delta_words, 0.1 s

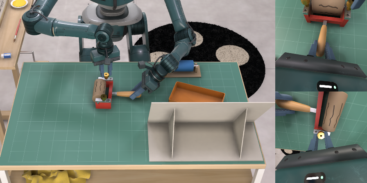R -112 1270 1441, 0 100 0, -92 0 -39, 22. L 3 1325 1374, -69 72 -12, 2 18 98, 25. Base. Camera 1344, 1 69 72, 100 -2 0

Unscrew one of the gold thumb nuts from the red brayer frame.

R right 1 near 1 ccw 28 close 22 L right 1 down 1 tipaway 0 close 25 B500500500
